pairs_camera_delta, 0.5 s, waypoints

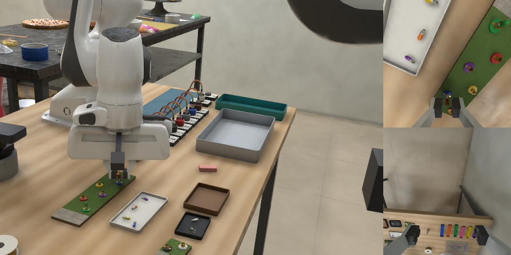R 177 104 320, -7 93 37, -25 34 -90, 80. L -147 92 855, -6 94 32, -99 -2 -13, 14. Camera 444, 7 -93 -37

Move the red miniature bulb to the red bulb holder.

R: position x=+0 y=+0 z=+0 | L: position x=+0 y=+0 z=+0 rotation rx=+0.0 ry=-0.2 rz=-0.1 grip=-8
